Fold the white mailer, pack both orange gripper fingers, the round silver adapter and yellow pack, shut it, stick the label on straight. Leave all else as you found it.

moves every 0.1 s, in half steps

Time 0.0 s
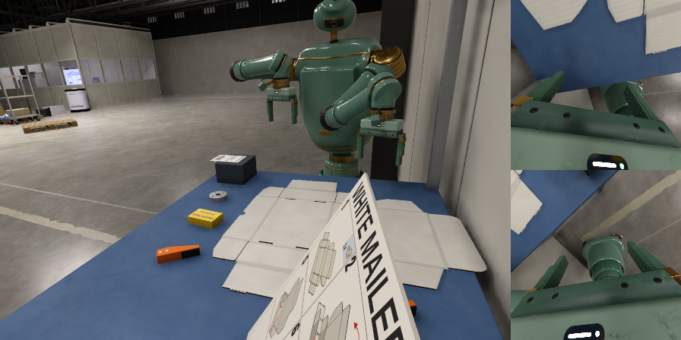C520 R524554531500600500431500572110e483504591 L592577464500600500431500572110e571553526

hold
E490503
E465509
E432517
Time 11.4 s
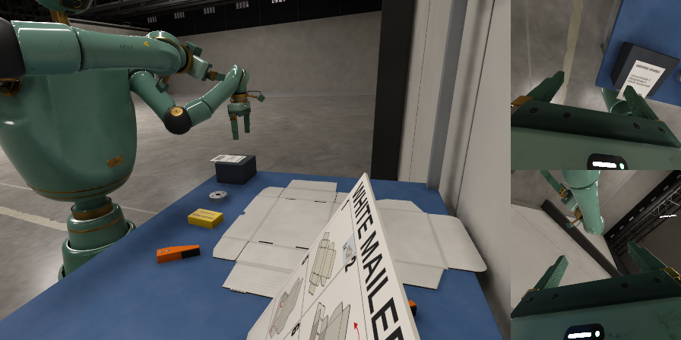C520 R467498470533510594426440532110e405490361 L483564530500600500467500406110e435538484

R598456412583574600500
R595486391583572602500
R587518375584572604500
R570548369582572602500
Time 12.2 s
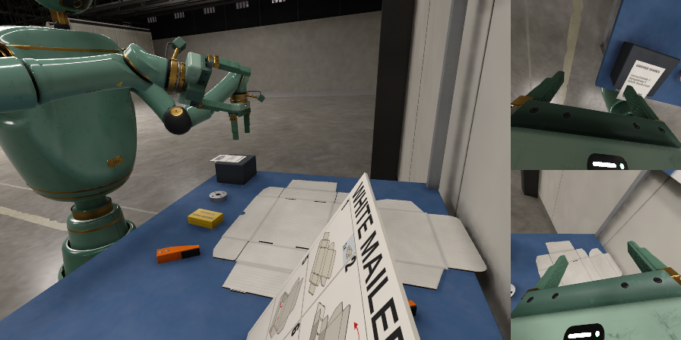C520 R490515423588529536546431444110e392503350 L483564530500600500467500406110e435538484

R442622400557570586500
R423616415548568580500e468512482
R407610425540566577500e469514486
R398594437530560572500e472514487
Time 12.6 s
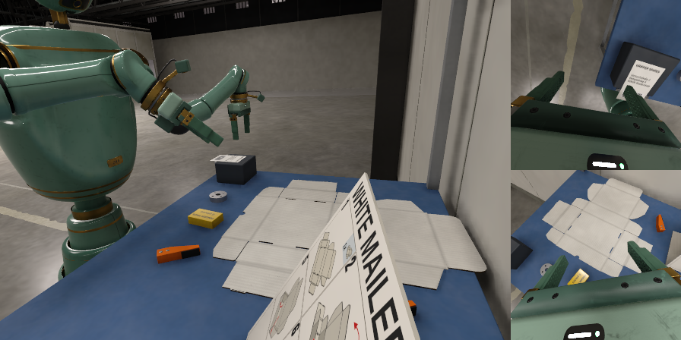C520 R473542403567573512529490405110e385506346 L483564530500600500467500406110e435538484

R392580448524556568500e474512488
R389566457518552562500e475510490
R393552462511546555500e475506490
R400538470508538550500e480506492
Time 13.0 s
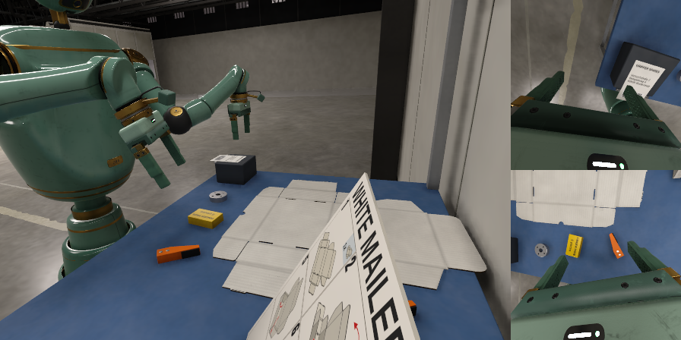C520 R451555394534594504494507400110e379509344 L483564530500600500467500406110e435538484

R408528476506534545500e483506493
R420520478501528538500e483504493
R431512480499522532500e485502495
R441508485499518526500e488502496
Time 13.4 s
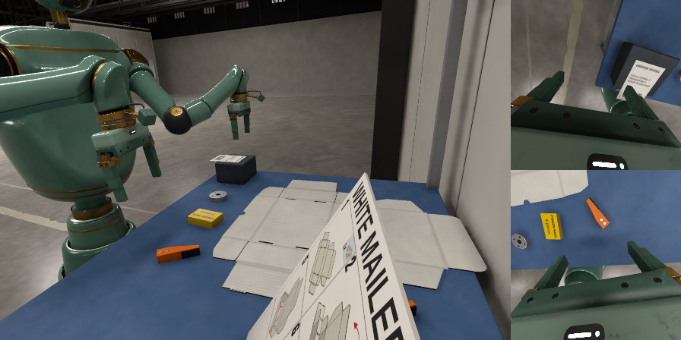C520 R435558389510599501474504404110e375510342 L483564530500600500467500406110e435538484

R454506489499514522500e490502497
R467504491499510515500e493502498
R478500493498506511500e497502499
R486500497
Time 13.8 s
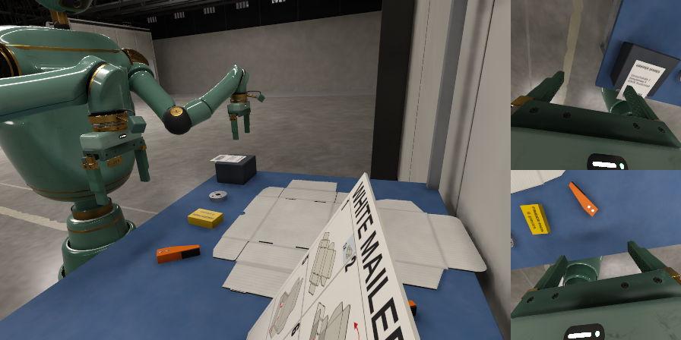C520 R429559388500600500467500406110e373510341 L483564530500600500467500406110e435538484

hold
hold
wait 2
L500498500
L504494501501500497500
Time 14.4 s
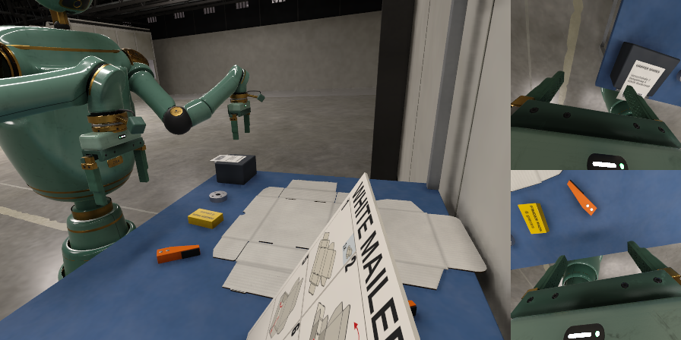C520 R428559388500600500467500406110e373510341 L483564530500600500467500406110e435538484

L509488501504502494500
L514484503506502494500
L518478502507504491500
L522474501510504488500
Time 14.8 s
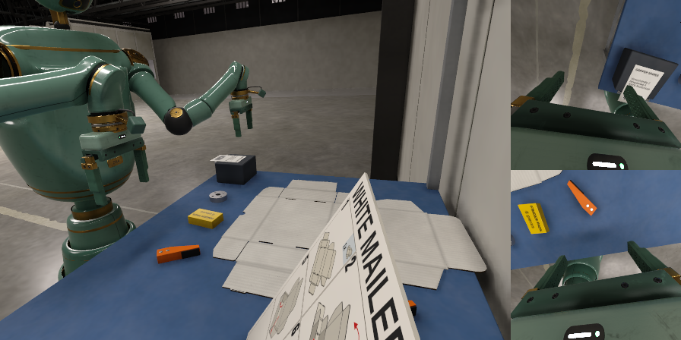C520 R428559388500600500467500406110e373510341 L487560530506600505465507406110e435539485

L525470499512506485500e497506503
L528464496513506483500e499502503
L531456493514508480500
L534452488516510479500
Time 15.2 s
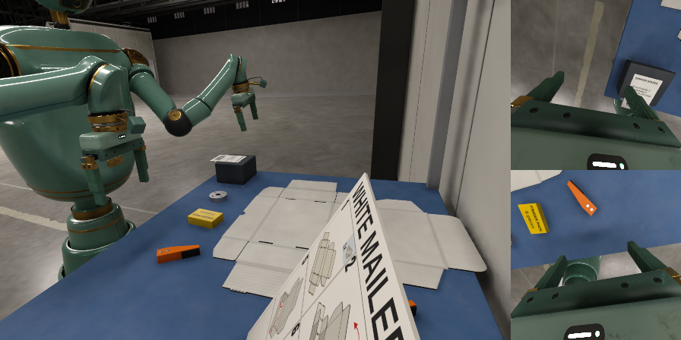C520 R428559388500600500467500406110e373510341 L493552529519597515462521410110e435540486

L536450483515512477500e499510509
L536446476516512475500e496510508
L537442467518514472500e495512510
L536438457520518472500e494514513
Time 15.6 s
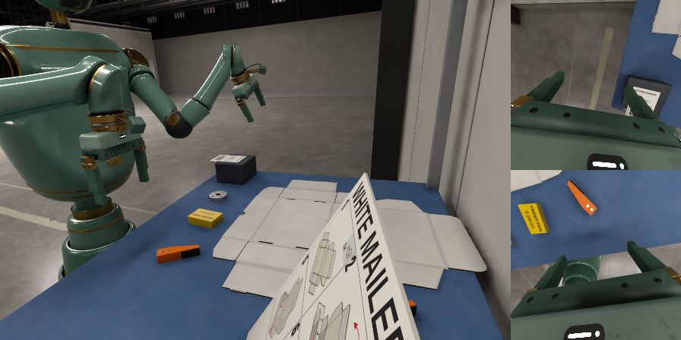C520 R428559388500600500467500406110e373510341 L501540523538589524460540418110e434542488

L534436447519520470500e495516515
L529436434516522469500e493518515
L524438419516526467500e491520516
L515442407518530466500e491520516
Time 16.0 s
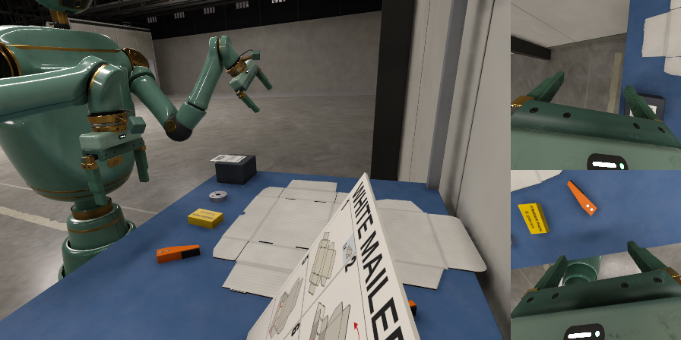C520 R428559388500600500467500406110e373510341 L507527508562574527458560432110e433546491

L508448397518534466500
L501456391518536468500
L493466388520540467500e493526541
L490484395526542467500e500532564
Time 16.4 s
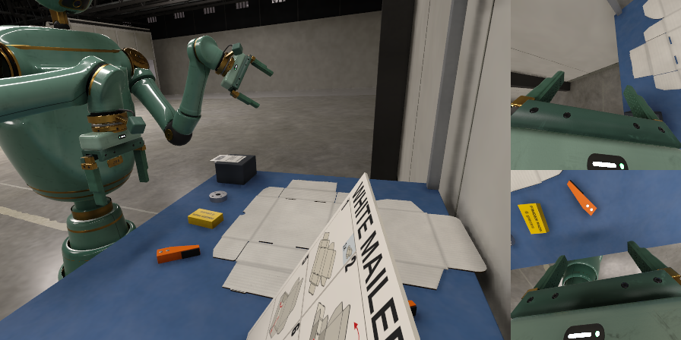C520 R428559387500600500467500406110e373510341 L507518485583553517460579454110e431550496

L489508410536544466500e505536590
L495532432546544468500e508534612
L500550460551542471500e510526628
L507558483553542470500e509514642
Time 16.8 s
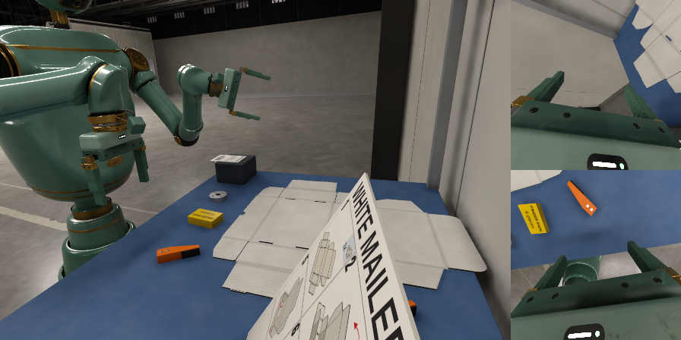C520 R428559387500600500467500406110e373510341 L506525472596529504472596496110e432557517

L510550498554542466500e504502641
L511534502552544462500e499490634
L509518501548544462500
L501502496543546461500
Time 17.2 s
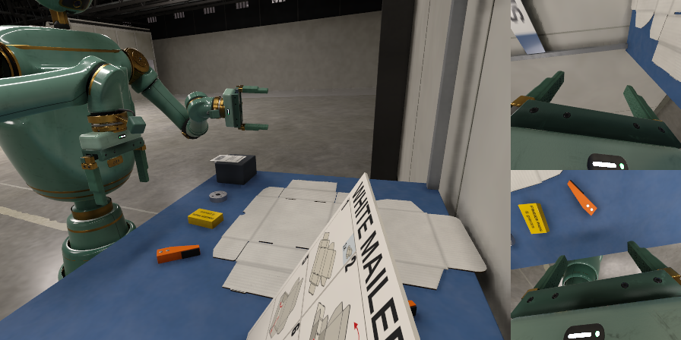C520 R428559388500600500467500406110e373510341 L508532471598505480503593536110e432556543

L491494488541548460500e497470597
L478488480537550461500e494468583
L464486471537554461500e497464573
L449480459534556458500e501460561
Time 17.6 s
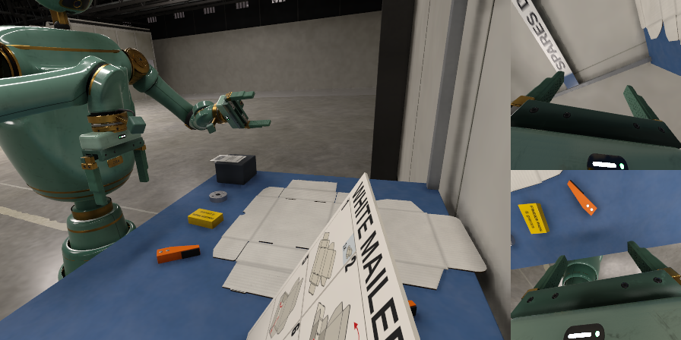C520 R428559388500600500467500406110e373510341 L502530465583489445543575551110e431549561

L435476449533560456500e507460549
L419472440532562452500
L405470437530564449500
L392470437529566445500
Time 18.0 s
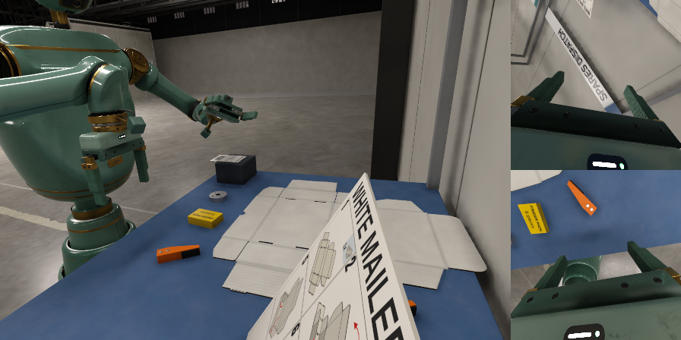C520 R428559388500600500467500406110e373510341 L484525452545484412584542535110e434542568

L384474444528566441500
L379484452528566437500
L379496465528564437500
L387510481528562437500
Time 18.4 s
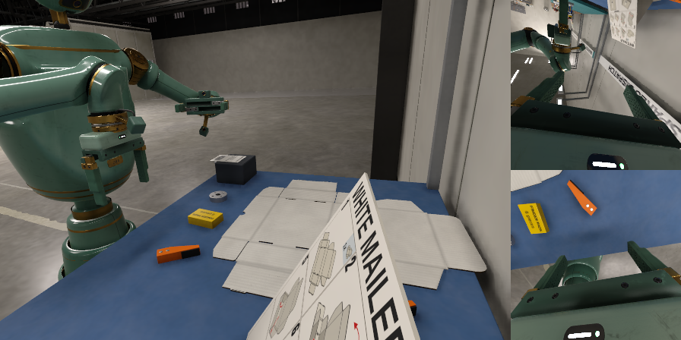C520 R428559388500600500467500406110e373510341 L459524443495495400600496495110e440536567

L397524499528560437500
L411538513528558437500
L429548526531558438500
L447552536531554440500e529468485
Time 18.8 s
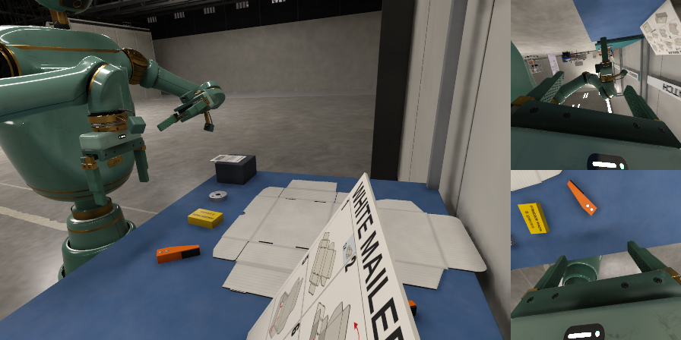C520 R428559388500600500467500406110e373510341 L441534446460527412579461452110e446529565

L464554547530550442500e525470487
L481554554529548445500e524470489
L496554559531546444500e523468487
L511548560530542449500e521468488
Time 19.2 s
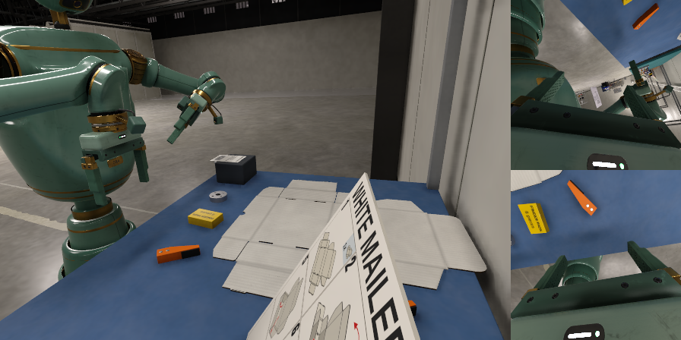C520 R428559388500600500467500406110e373510341 L437546458452561437540452422110e451523563

L522542562530538449500e519468489
L532536561529536451500e517468489
L540526558529534456500e516470490
L546518556527530458500e514472491
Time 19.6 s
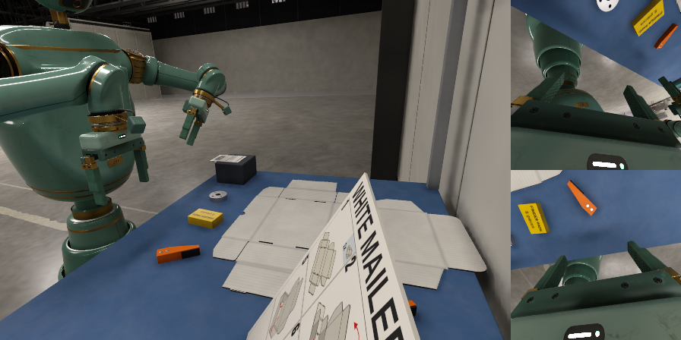C520 R428559388500600500467500406110e373510341 L443553469461583461508461408110e454517562

L549512553524528461500e512474493
L551506547523526464500e511476494
L550502544522522467500e510478492
L546496539521520469500e509480495
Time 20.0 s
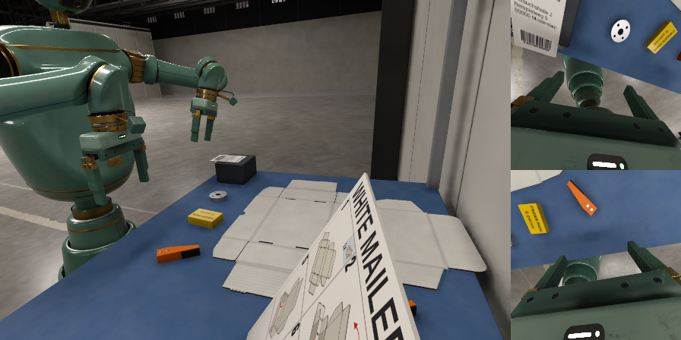C520 R428559388500600500467500406110e373510341 L454555481481597484481480404110e456512561

L544494533518516474500e509482495
L540492528515514477500e507484495
L534490524514512480500e505486496
L526490518511510483500
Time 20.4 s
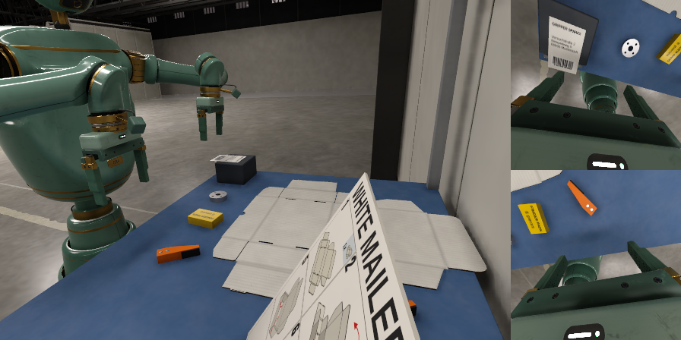C520 R428559388500600500467500406110e373510341 L461554487495600496470495405110e457509560

L520492514509508488500
L514494510505506492500
L508496505
L503498503501500497500
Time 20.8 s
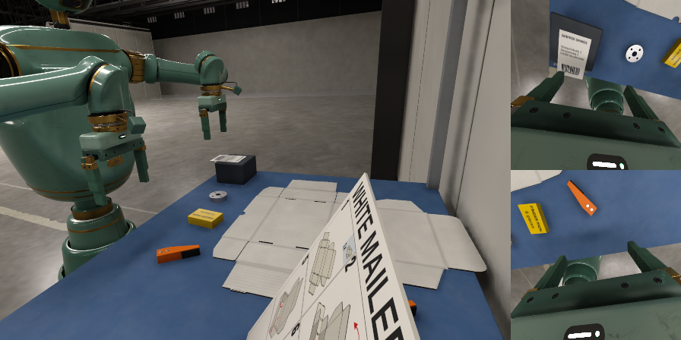C520 R428559388500600500467500406110e373510341 L464553488500600500467499406110e457508560

hold
hold
hold
B501500500
B503500500
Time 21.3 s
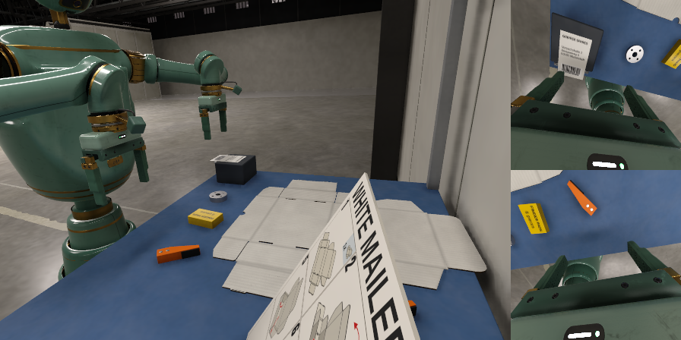C520 R429559387500600500467500406110e373510341 L464553488500600500467500406110e457507560

B506501500
B509501500
B512501499
B515502499
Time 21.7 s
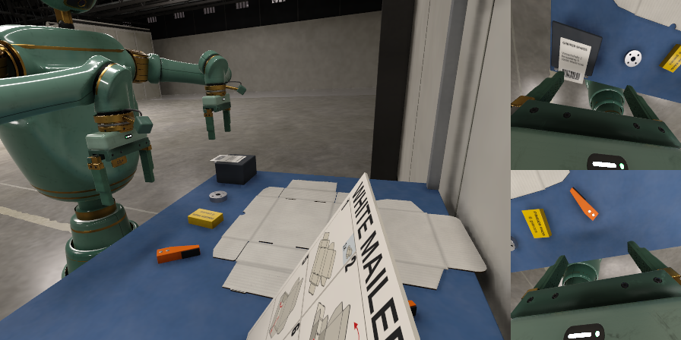C520 R433559386500600500467500406110e376510341 L469553487500600500467500406110e461507559

B518502499
B520502499
L500500500 B522502499
B524503499
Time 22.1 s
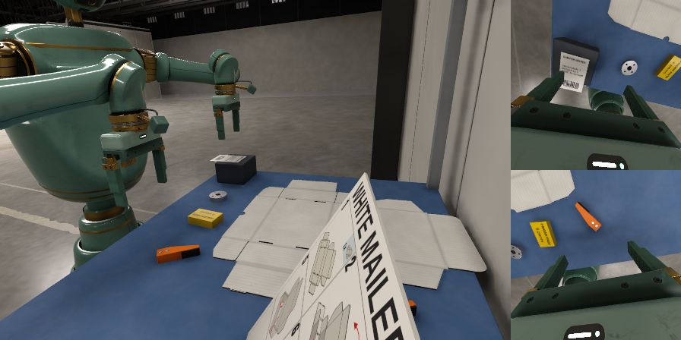C520 R440559384500600500467500406110e384510338 L476553485500600500467500406110e469507557

B525503499
B527503499
B528503499
B528503498
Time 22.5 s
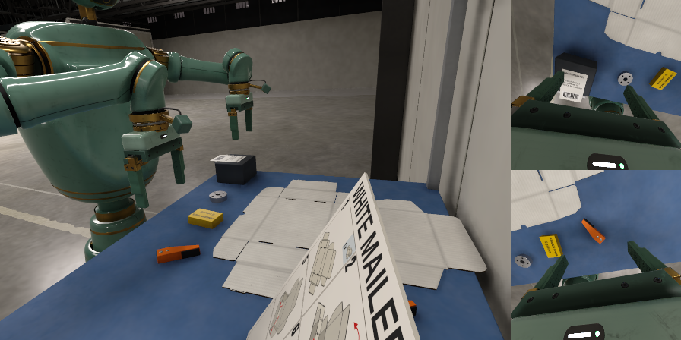C520 R452559381500600500466500406110e395510336 L489553482500600500466500406110e481507554

B528503498
B528503499
B527503499
B526503499
